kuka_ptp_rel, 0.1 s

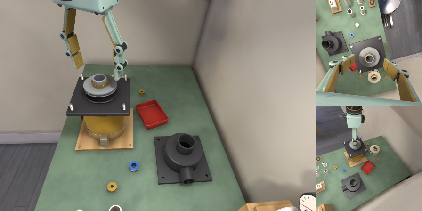R joints 35 39 91 0 50 168, 705 -482 285, 0 0 -100, 40 92 0, 118. Torso joints 166. Camera 250 -584 581, 70 -14 -70, -10 -99 9

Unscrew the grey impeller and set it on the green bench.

PTP_REL {A1 0.01, A2 0.56, A3 0.23, A4 0.01, A5 -0.74, A6 -0.01}
